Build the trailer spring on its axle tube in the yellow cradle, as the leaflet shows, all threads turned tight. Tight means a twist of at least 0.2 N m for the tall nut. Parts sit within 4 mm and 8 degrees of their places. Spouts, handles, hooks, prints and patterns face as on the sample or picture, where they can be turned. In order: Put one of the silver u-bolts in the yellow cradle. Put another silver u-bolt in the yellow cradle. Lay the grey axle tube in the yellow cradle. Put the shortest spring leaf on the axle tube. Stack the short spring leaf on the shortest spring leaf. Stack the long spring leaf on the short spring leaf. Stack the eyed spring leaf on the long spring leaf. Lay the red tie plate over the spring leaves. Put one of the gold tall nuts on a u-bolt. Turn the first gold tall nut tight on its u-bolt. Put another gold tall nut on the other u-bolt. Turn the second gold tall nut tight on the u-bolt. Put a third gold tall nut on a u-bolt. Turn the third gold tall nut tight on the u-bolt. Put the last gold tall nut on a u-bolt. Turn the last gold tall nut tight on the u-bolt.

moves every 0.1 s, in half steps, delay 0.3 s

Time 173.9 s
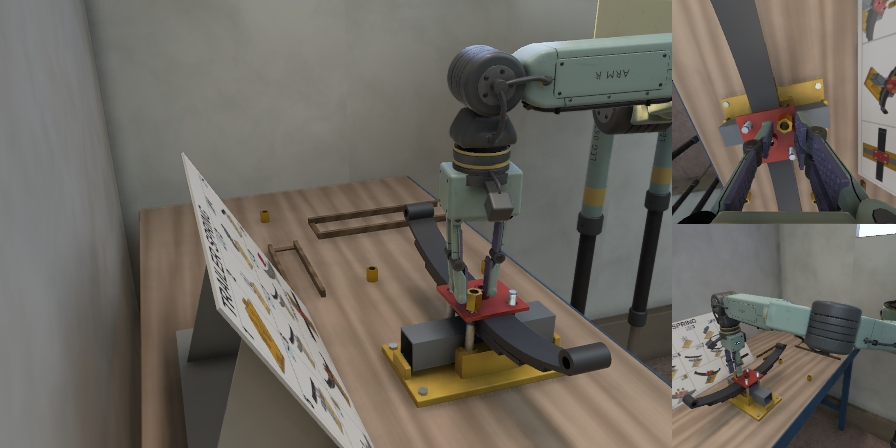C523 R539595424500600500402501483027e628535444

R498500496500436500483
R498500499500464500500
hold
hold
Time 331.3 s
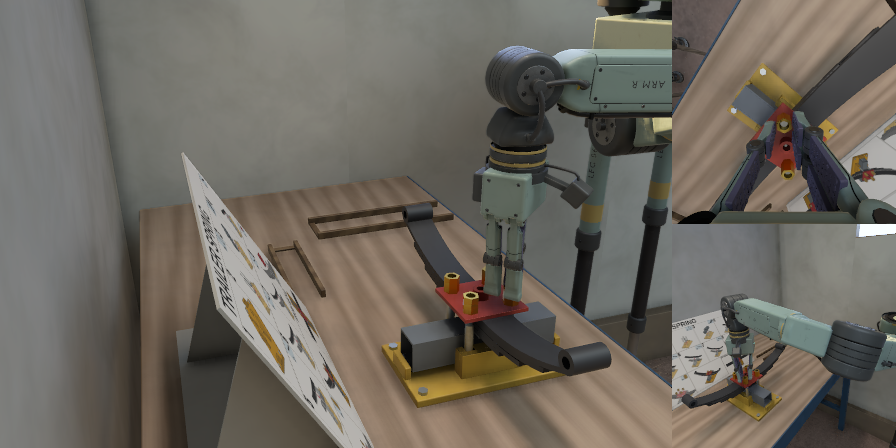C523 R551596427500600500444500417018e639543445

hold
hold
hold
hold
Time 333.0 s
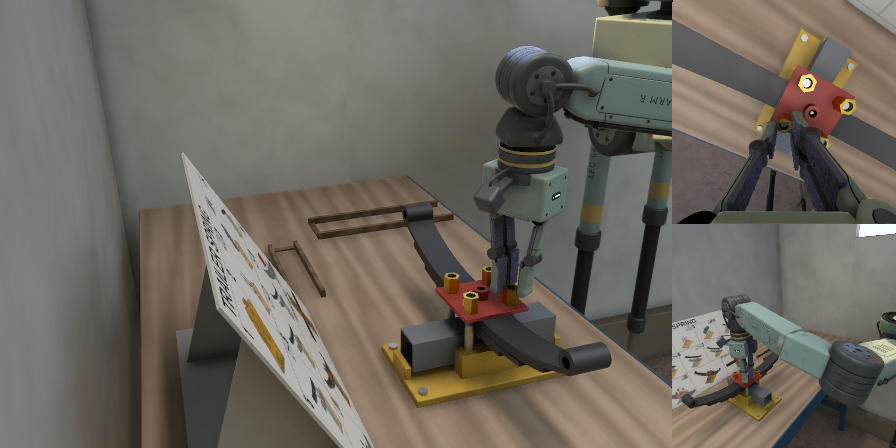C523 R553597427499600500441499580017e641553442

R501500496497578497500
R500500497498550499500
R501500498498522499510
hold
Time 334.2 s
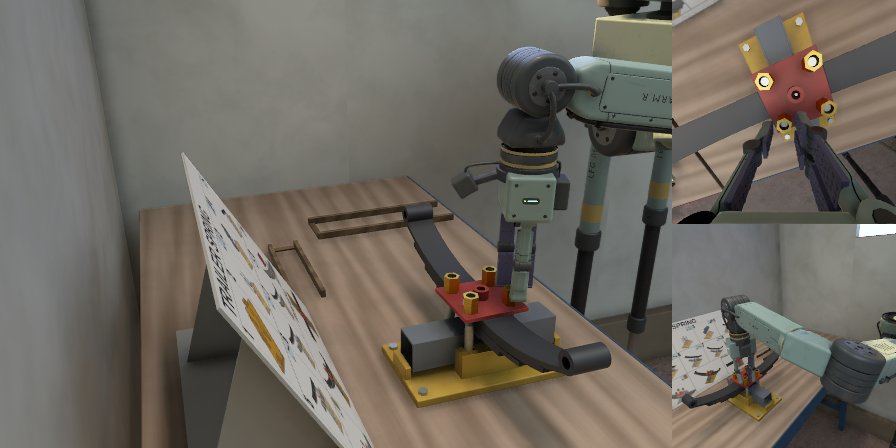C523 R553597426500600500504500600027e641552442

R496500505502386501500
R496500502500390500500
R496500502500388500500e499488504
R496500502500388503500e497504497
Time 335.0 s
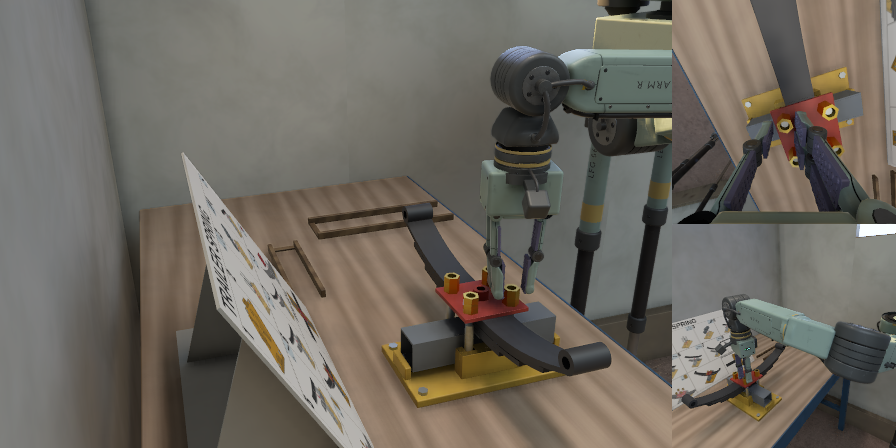C523 R552597427500600500400500493027e641543445

R498500496502390501500
R497498497500410500500e497500500
R498498496500438500482e498518493
R500502497500464500500
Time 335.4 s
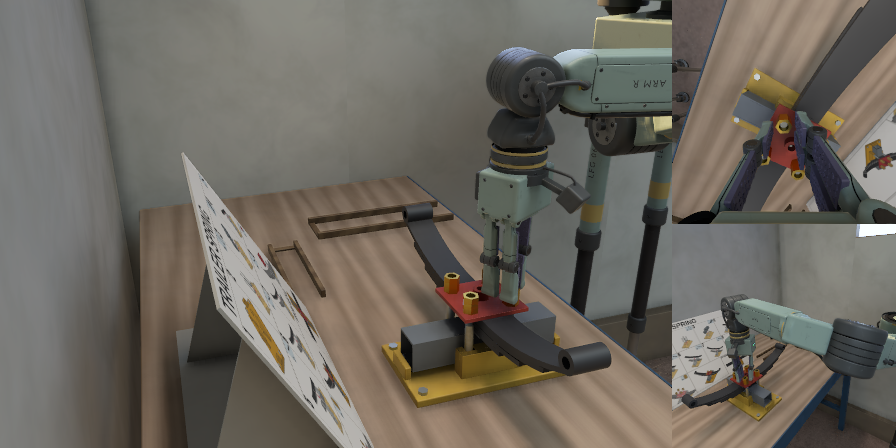C523 R551597427500600500438500422027e639542445

R500500500
hold
hold
hold
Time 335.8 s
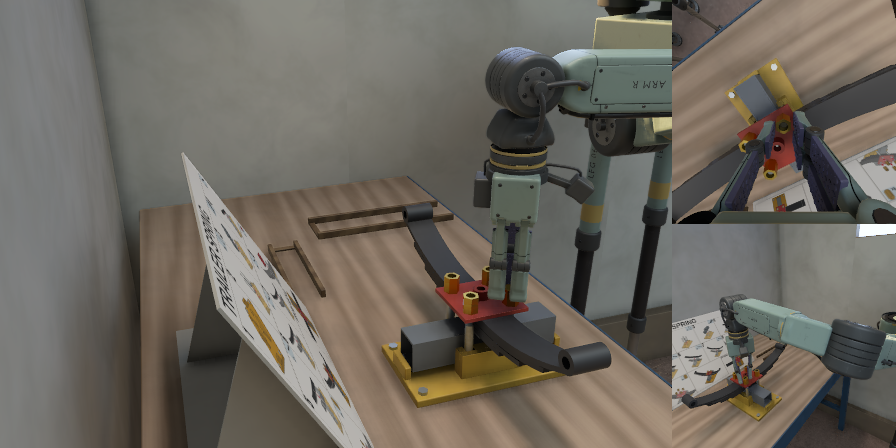C523 R551597426500600500473500404019e639542445

hold
hold
hold
hold
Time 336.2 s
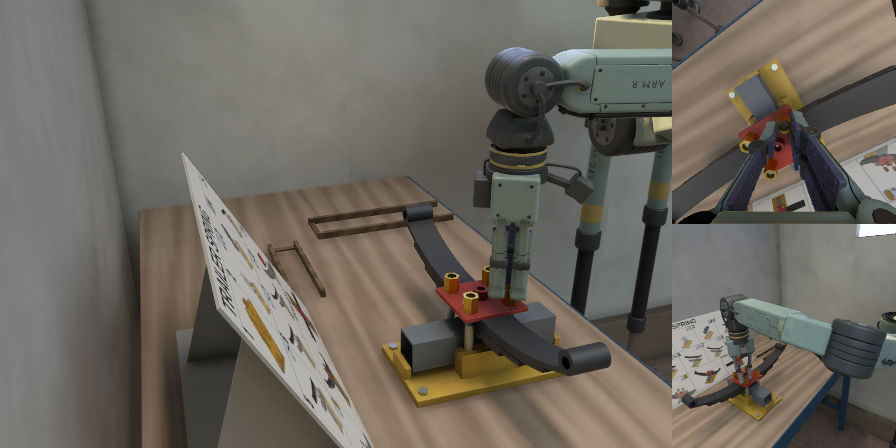C523 R551597426500600500473500404017e639542445

R500498503500540500500
R502498504500580500500
R502498504500596500500
R503498503500598500500
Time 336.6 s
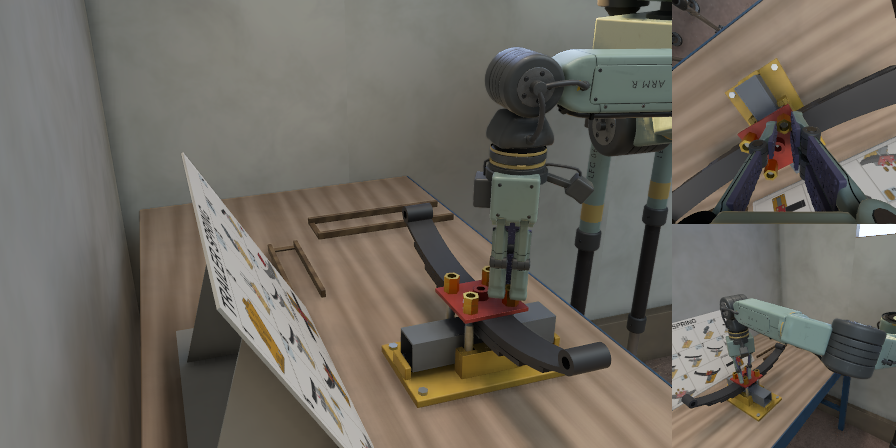C523 R551597426500600500470500405017e639542445

R503498503500596500500
R503498503498596499500
R504498501498598499500
R504498501498594499500e501526493
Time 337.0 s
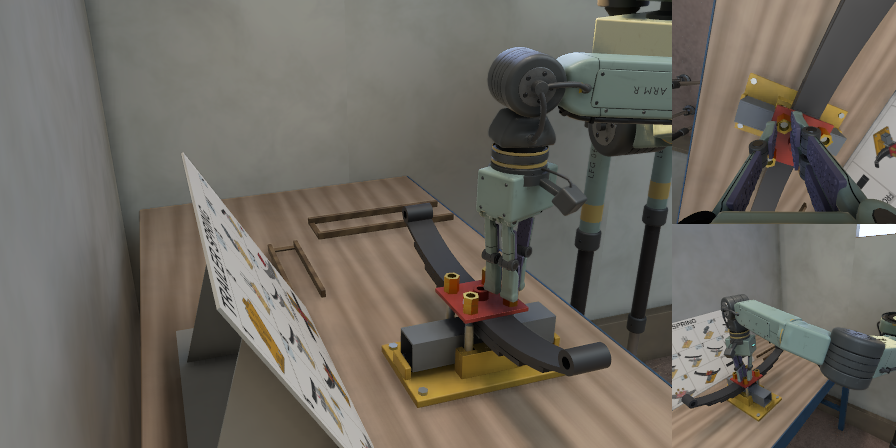C523 R551597427500600500415500447017e640546444

R504498501498588499500
R504498501498580499500
R503498500498566499500
R503498500501552498500
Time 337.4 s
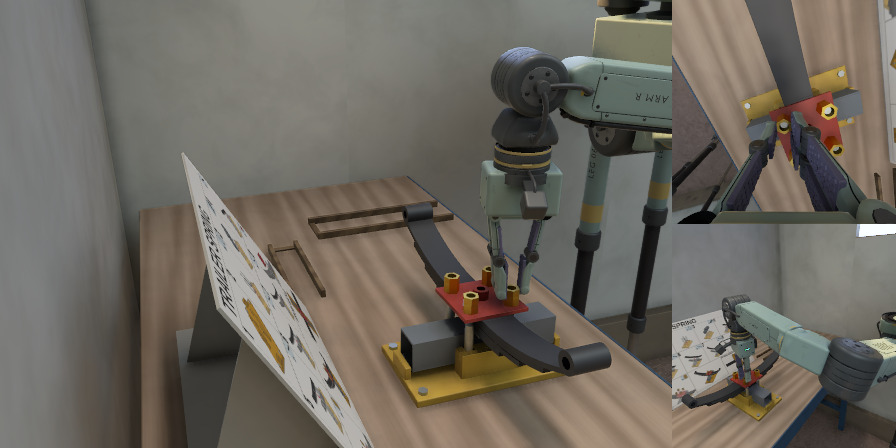C523 R552597427500600500400500506017e640551442

R503498500501542498500
R503498500498536499500e503488503
R503498500498532499500e505476507
R503498500498532499500
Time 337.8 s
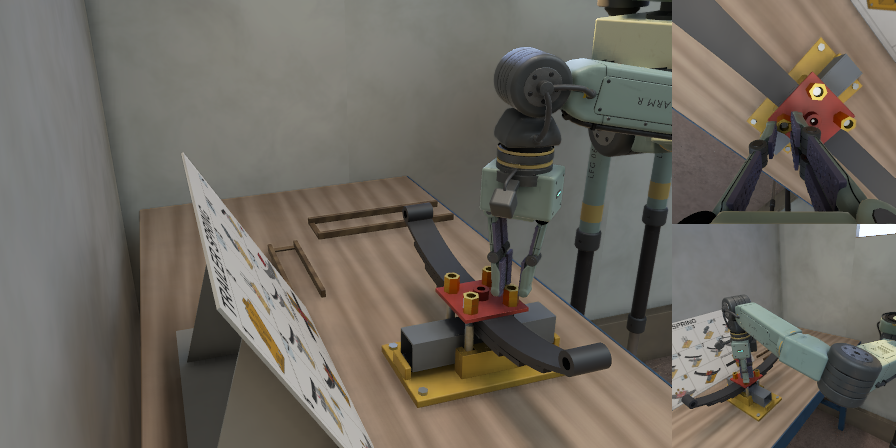C523 R552597427500600500417500556017e640554442

R503498500498534499500
R503498500498534499500
R503498500498532499500
R501498498498532499500
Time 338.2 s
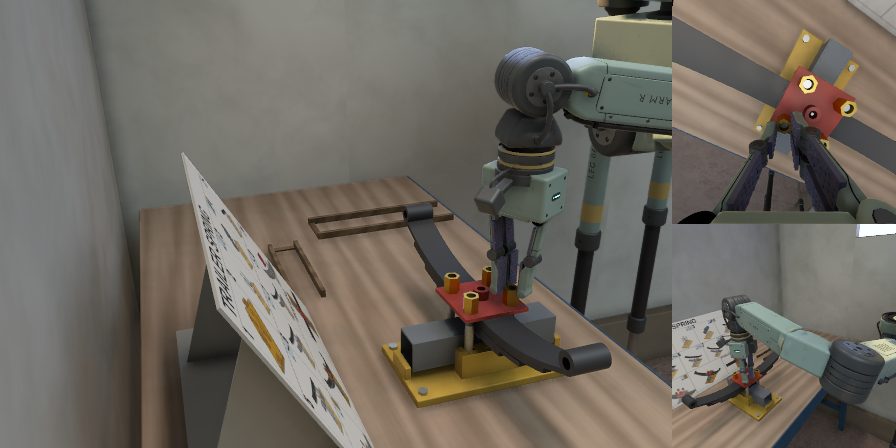C523 R553597427500600500433500574016e641552442

R501498498498532499500
R501498498498532499500
R501498498498524499500
R501498498498516499500
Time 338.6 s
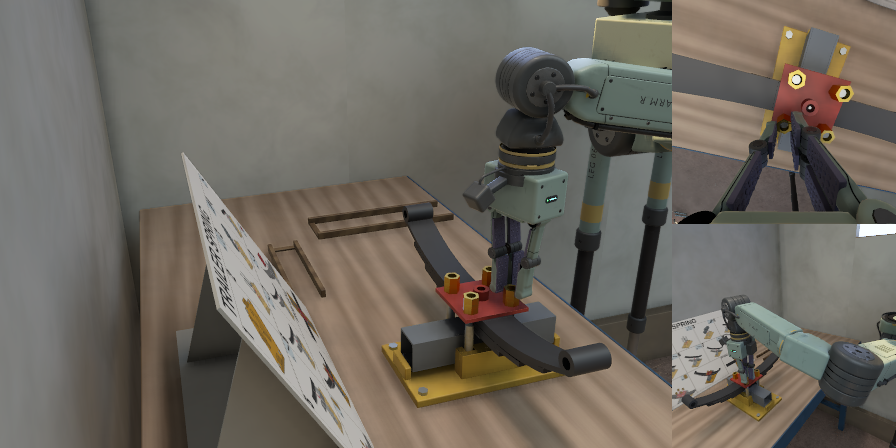C523 R553597427500600500452500588017e641553442

R501498498498514499500
R501498498498514499500
R503498500498512499500
R503498500498512499500
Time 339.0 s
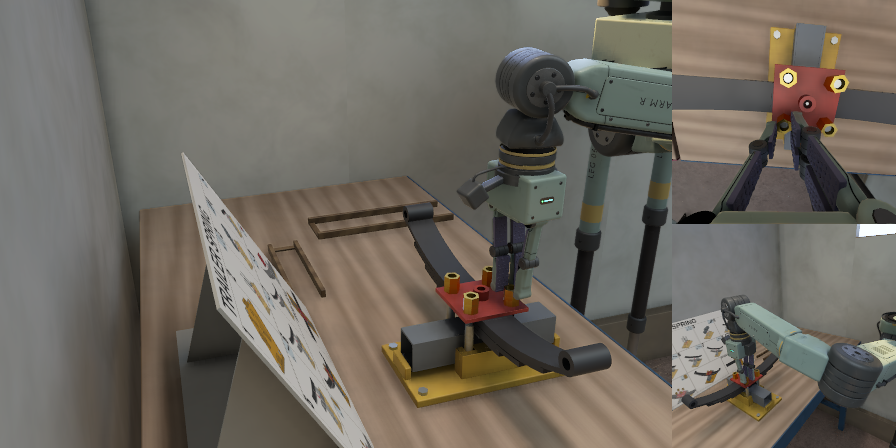C523 R553597426500600500466500594017e640554442

R501498498500512500500
R501498498500512500500
R501498498498512499500
R501498498498514499500
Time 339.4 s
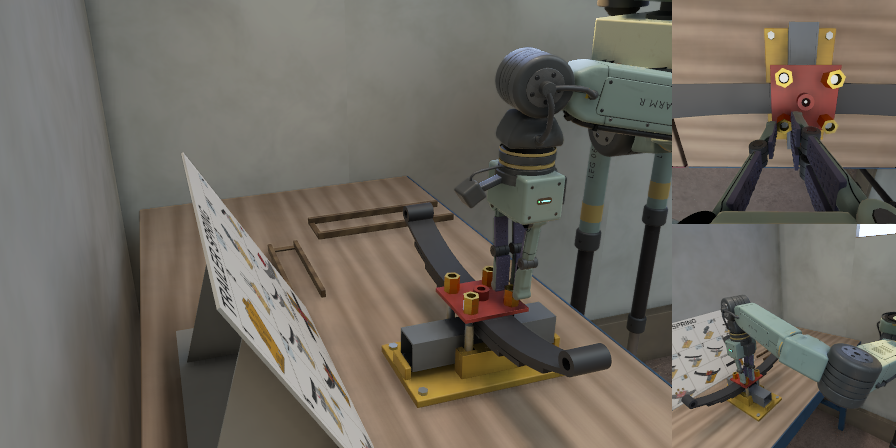C523 R553597426500600500474500597017e640555442

R501498498500514500500e503490503
R501498498499514502500e506482505
R501498498497520500500e505478507
R501498498498528499500
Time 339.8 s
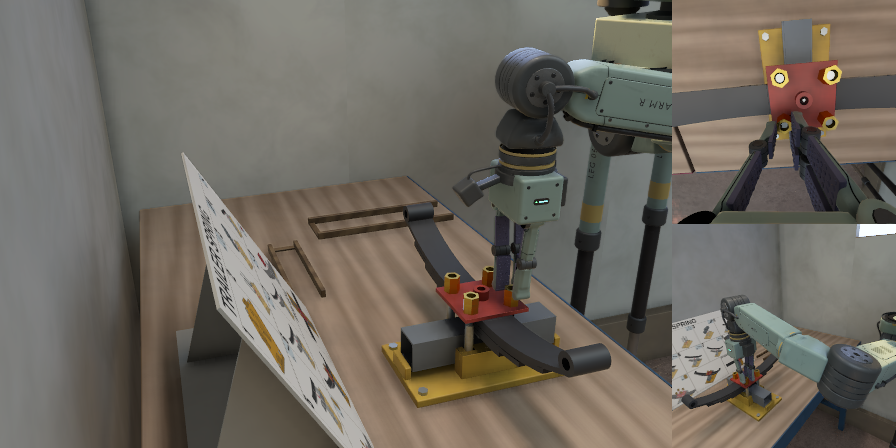C523 R553597426500600500482500598017e640555442

R501498498498534499500
R501498498498536499500
R501498498500536500500
R501498498500534500500
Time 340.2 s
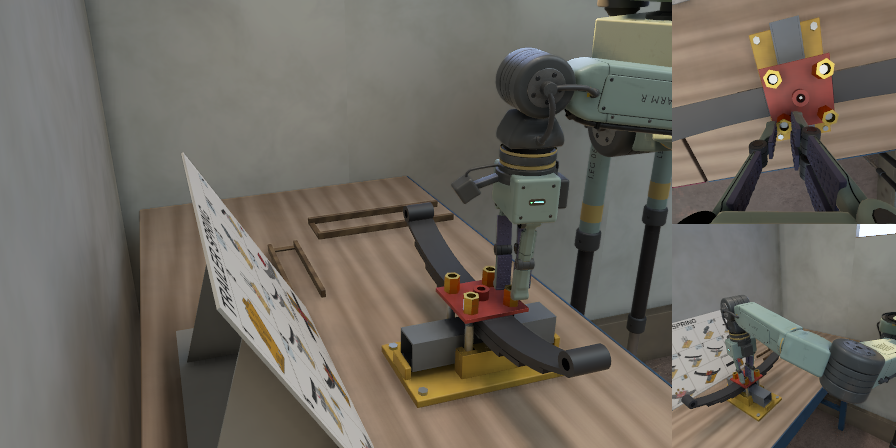C523 R553597426500600500497500600017e641552442

R501498498500526500500
R501498498498518499500
R501498498498514499500
R501498498500512500500
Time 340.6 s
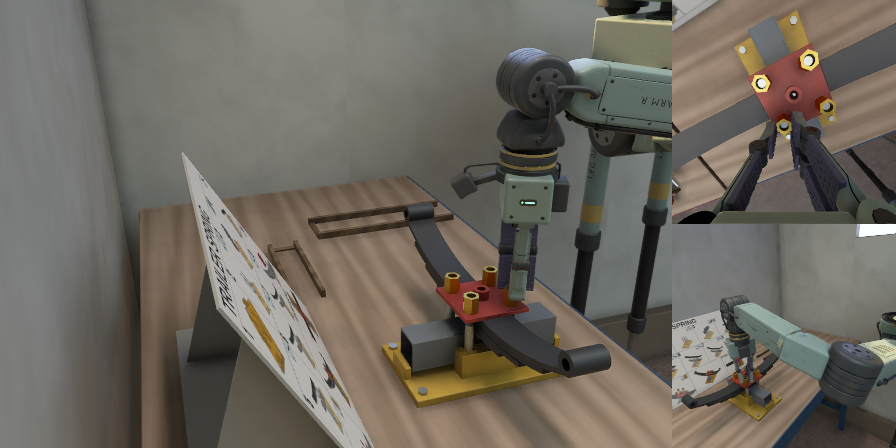C523 R553597426500600500521500598017e641553442

R501498498500512500500
R501498498500514500500
R501498498500514500500
R501498498500512500500
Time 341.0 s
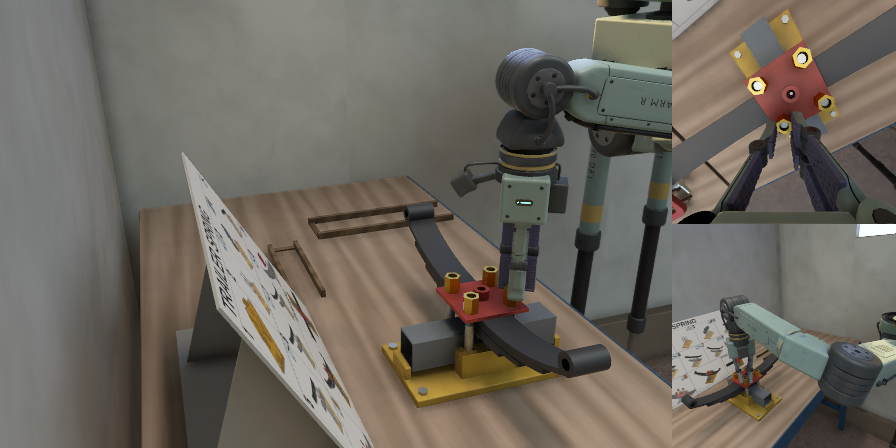C523 R553597426500600500529500596017e640554442

R501498498500512500500
R501498498500514500500
R501498498498514499500
R500498500497514500500
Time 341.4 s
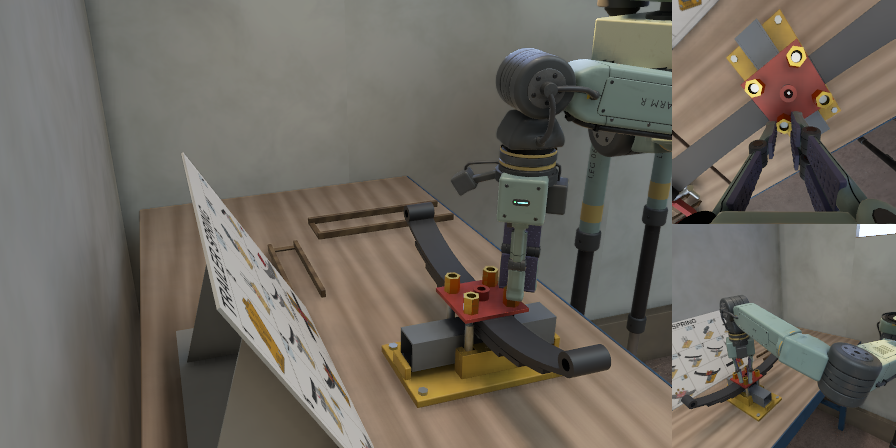C523 R553597425500600500536500593017e640554442

R500498500499514502500
R500498500500514500500
R500498500500514500500
R500498500500516500500
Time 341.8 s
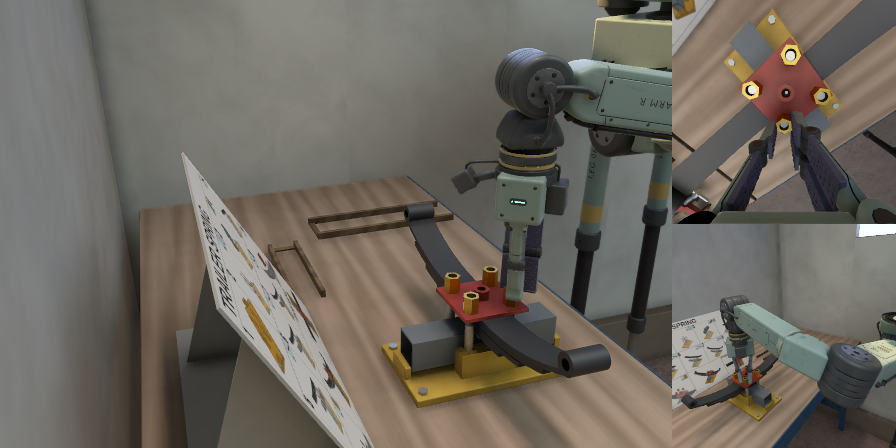C523 R553597425500600500543500590017e640554442

R500500500500498500500
R500500500500492500500
hold
hold
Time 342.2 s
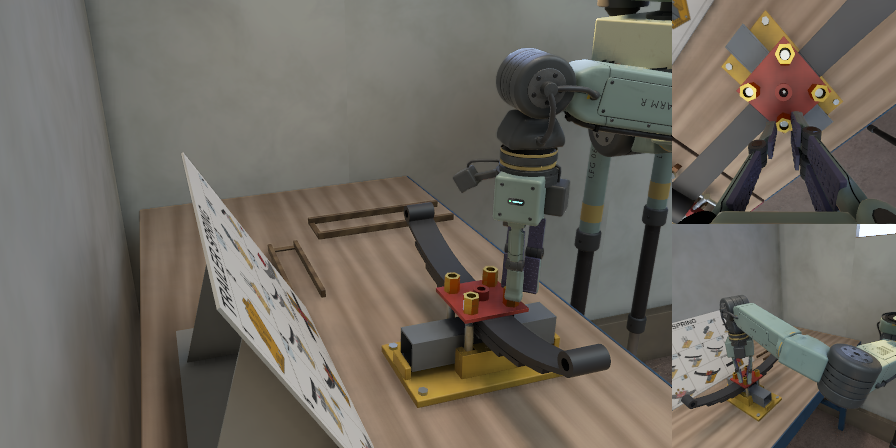C523 R553597425500600500549500587017e640555442

hold
R500500500500508500500
R500500500500514500500
R500500500500516500500
R500500500500514500500e500488503
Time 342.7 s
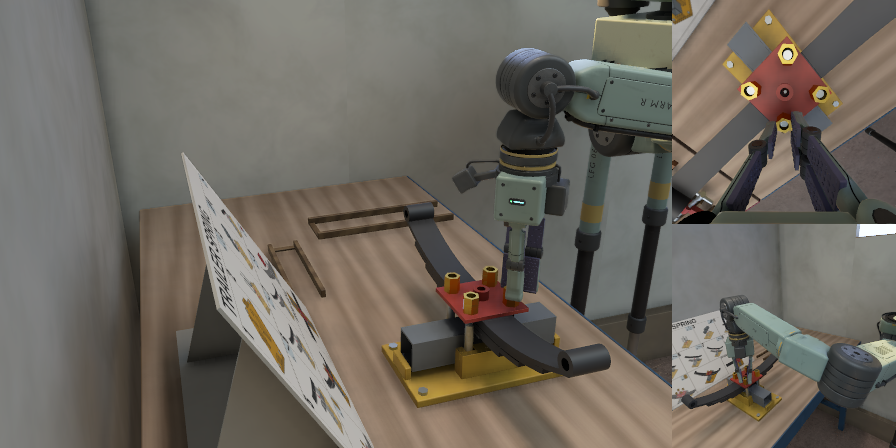C523 R553597425500600500546500589017e640555442

hold
hold
R499500502500506500513
hold
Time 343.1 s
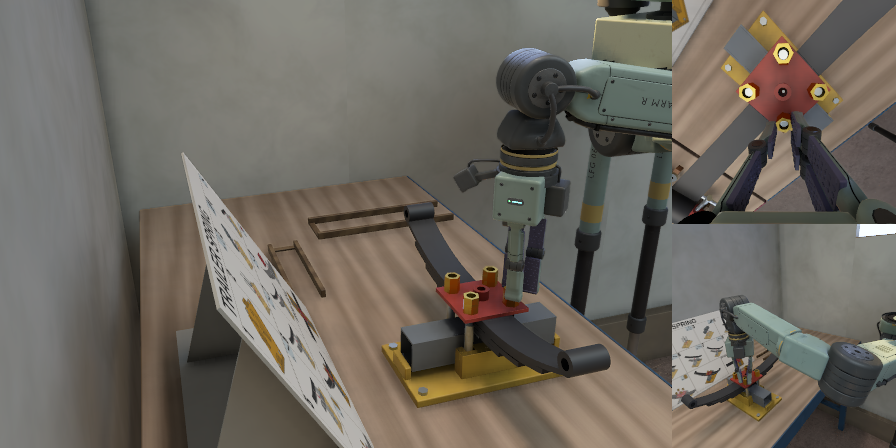C523 R553597425500600500551500586018e640554442

hold
R500500500500504500500
hold
hold
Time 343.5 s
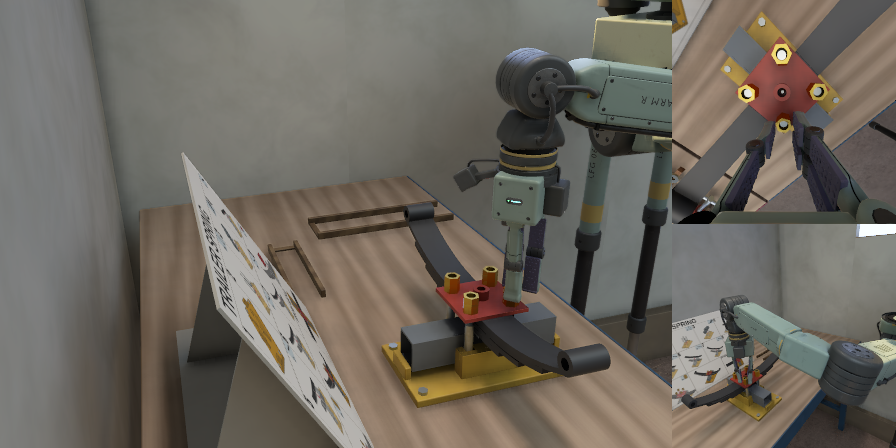C523 R553597425500600500553500585025e640553442

hold
hold
R500486500
R500468500
R502442501
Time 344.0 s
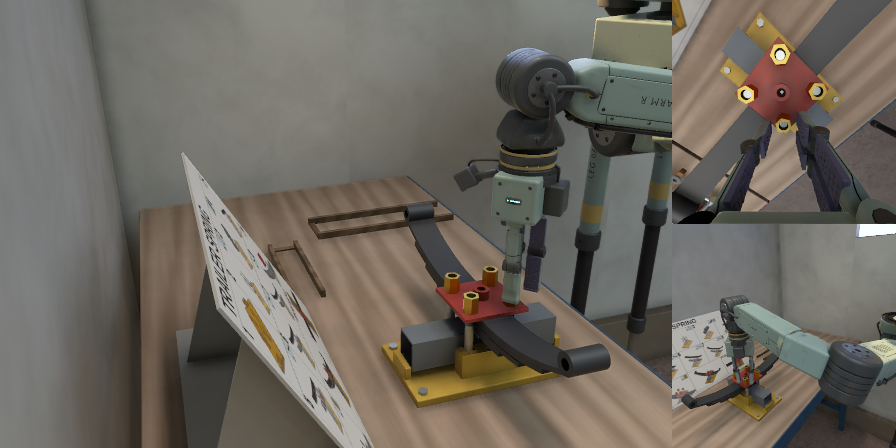C523 R553597425500600500554500584031e640553442

R505418507
R513408521
R523414532
R529444537
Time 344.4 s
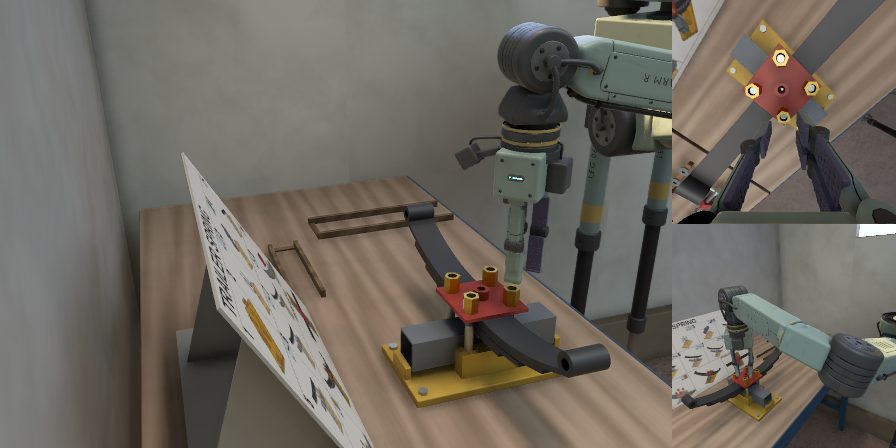C523 R553588426500600500554500584031e640550443

R528472538
R520494527
R510500516
hold
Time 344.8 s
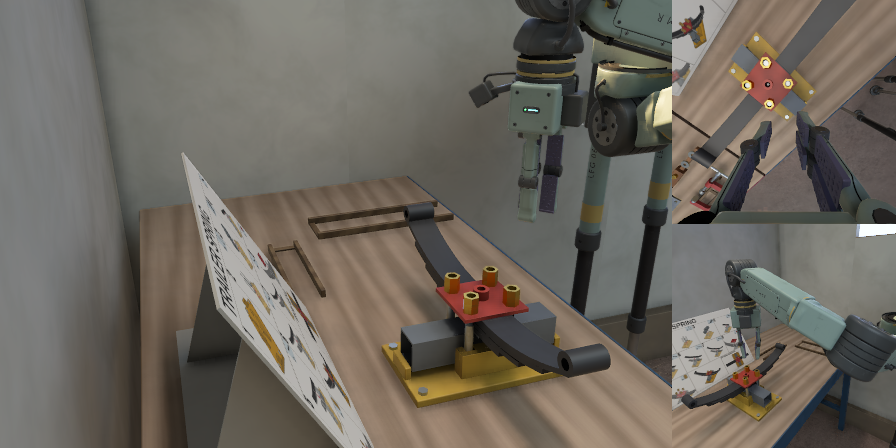C523 R558572432500600499554501584031e642541446

hold
hold
hold
hold
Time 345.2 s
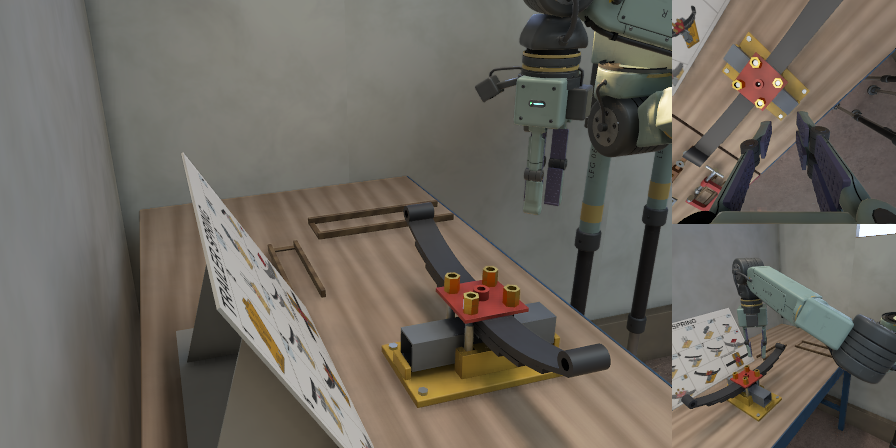C523 R560572435500600500554500584031e645541447

hold
hold
hold
hold
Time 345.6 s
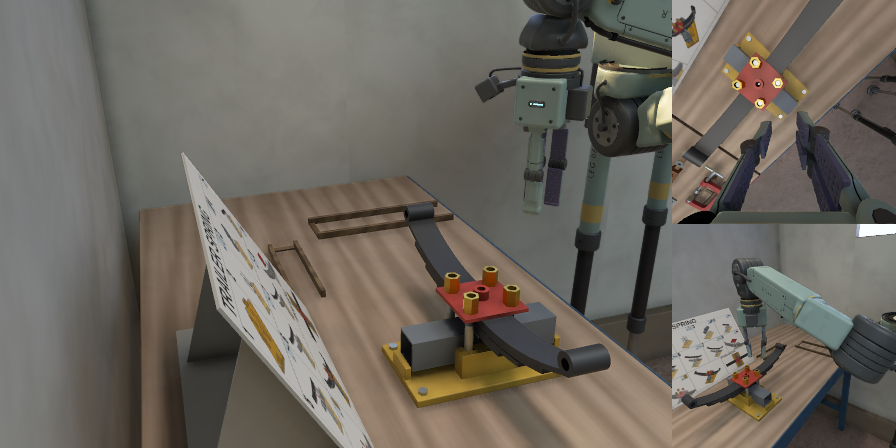C523 R560572435500600500554500584031e645541447

hold
hold
hold
hold
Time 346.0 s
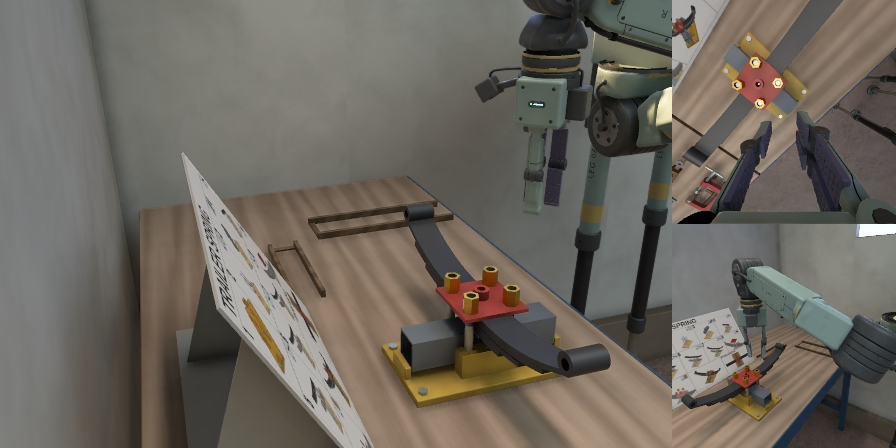C523 R560572435500600500554500584031e645541447

done
